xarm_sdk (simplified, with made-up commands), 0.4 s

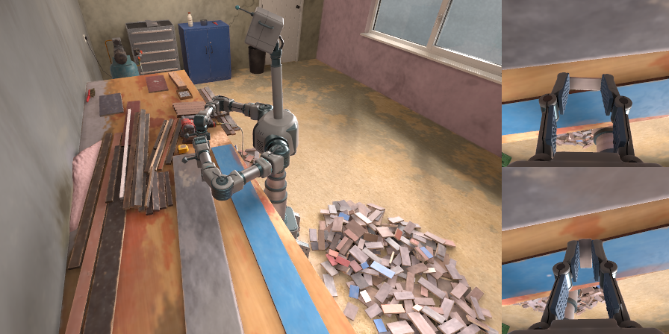R 444 -128 923, -1 0 -100, -1 -100 0, 15. L 437 120 926, 0 0 -100, -1 -100 0, 39. Base. Camera 307 1386 1950, -8 -79 -61, -99 10 0
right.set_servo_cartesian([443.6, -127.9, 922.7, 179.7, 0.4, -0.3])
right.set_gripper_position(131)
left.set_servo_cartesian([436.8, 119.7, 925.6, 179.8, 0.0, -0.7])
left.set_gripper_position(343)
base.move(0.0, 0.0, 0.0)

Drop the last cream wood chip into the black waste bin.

right.set_servo_cartesian([443.5, -124.3, 923.2, 179.5, 0.4, -0.3])
right.set_gripper_position(4)
left.set_servo_cartesian([436.7, 123.3, 925.1, 179.7, 0.0, -0.7])
left.set_gripper_position(0)
base.move(2.8, -23.4, -1.9)
